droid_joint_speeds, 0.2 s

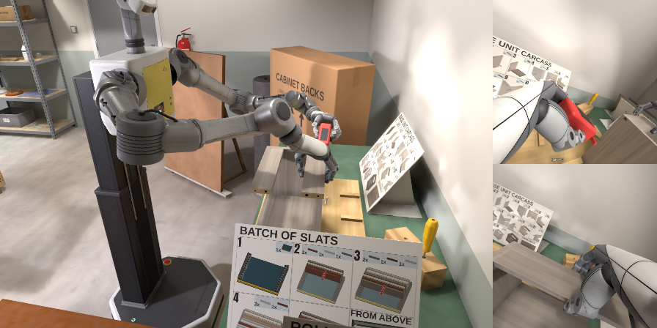R joints 65 69 -69 112 55 -54 73, 706 -252 1013, 2 22 -98, 100 -1 2, 53, tips 13 17 134, 25 86 135, 7 87 135, -10 87 131. L joints 36 39 -26 93 87 -39 39, 731 108 985, -8 -92 -37, -99 11 -6, 35, tips 14 -25 134, 20 -77 135, 5 -76 135, -12 -64 130. Torso joints 860. Base. Camera 717 -1175 1509, -20 87 -45, 98 21 -3

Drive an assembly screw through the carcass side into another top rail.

[0.00, 0.00, 0.00, 0.00, 0.00, 0.00, 0.00, 0.63, 0.000, 0.000, 0.000, 0.000, 0.000, 0.000, 0.000, 0.000, 0.000, 0.000, 0.000, 0.000, 0.37, 0.09, -0.46, 0.12, -0.84, -0.30, 0.42, 0.81, 0.000, 0.000, 0.000, 0.000, 0.000, 0.000, 0.000, 0.000, 0.000, 0.000, 0.000, 0.000, 0.000, 0.000, 0.000, 0.00]
